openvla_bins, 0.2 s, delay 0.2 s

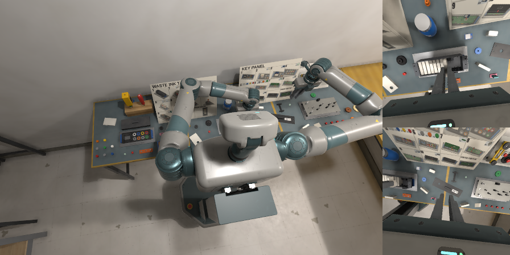R 614 -185 1158, 0 38 92, 99 -15 6, 16. L 327 -66 1273, 0 38 92, 99 -14 6, 8. Base. Camera 1265, -1 -38 -92

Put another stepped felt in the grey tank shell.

128 128 128 128 128 128 32 128 128 128 128 128 128 0 128 128 128
